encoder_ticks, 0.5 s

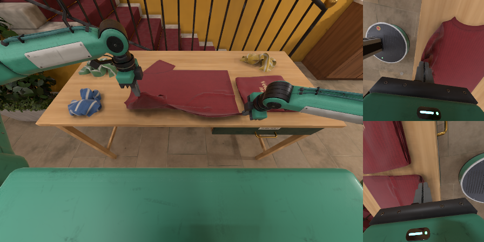R joints 94 71 -109 131 62 -69 -24, 485 -320 893, 34 0 -94, -94 0 -34, 2. L joints 97 47 -90 117 97 -93 -20, 501 188 1015, 0 0 -100, 100 -1 0, 2. Torso joints 608. Base. Head 0 57. Camera 122 -1 1385, 54 0 -84, 0 -100 0
3120,2860,806,3538,2756,1266,1774,2,3153,2585,1029,3380,3150,994,1816,2,608,0,0,2048,2049,2701

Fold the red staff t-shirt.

3120,2859,806,3537,2757,1265,1774,3,3153,2583,1030,3379,3153,992,1818,1,608,0,0,2048,2049,2699
